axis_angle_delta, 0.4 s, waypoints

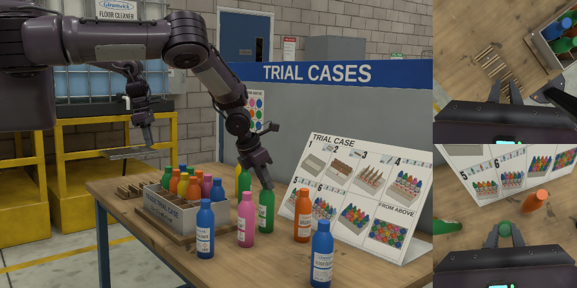R 684 -143 967, 44 -6 -89, -12 -99 0, 25. L 488 357 1017, 17 -12 -98, -57 -82 0, 18. Base. Camera 73 -1027 1290, 44 88 -19, 89 -45 1

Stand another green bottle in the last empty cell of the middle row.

right position: -2.2 1.1 10.6; rotation: 0.64 -0.75 -0.17 0.3; gripper: 2.0
left position: 0.0 0.0 0.0
base: 0.0 0.0 0.0
